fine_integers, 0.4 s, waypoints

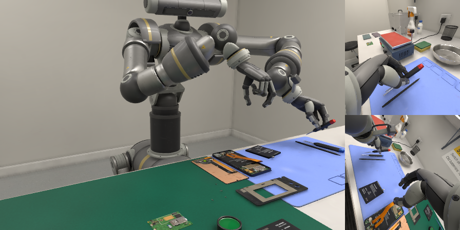R 714 -60 162, 1 0 -100, 82 57 1, 31, tips 13 18 104, 20 61 105, 5 61 105, -8 34 56, -18 33 50. L 763 168 76, 59 -15 -80, -23 -97 1, 6, tips 12 -29 105, 20 -47 105, 5 -48 105, -8 -36 48, -18 -35 43. Camera 1250 -619 298, -86 46 -23, 48 88 0
71393,-6047,16204,14534,27767,119,3067,1279,1776,10431,1987,6093,10518,534,6113,10501,-833,3370,5551,-1821,3294,5009,76319,16813,7650,28753,-3353,9676,629,1222,-2871,10493,1984,-4731,10536,475,-4790,10483,-822,-3582,4754,-1841,-3479,4320

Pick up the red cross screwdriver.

71441,-6031,16194,14534,27760,115,3050,1289,1764,10431,1985,6101,10516,537,6144,10423,-850,3407,5480,-1788,3349,4983,76158,14721,8340,26158,-4367,13369,0,1422,-4809,9791,1793,-3770,10153,440,-3924,10086,-828,-3600,4745,-1787,-3390,4302
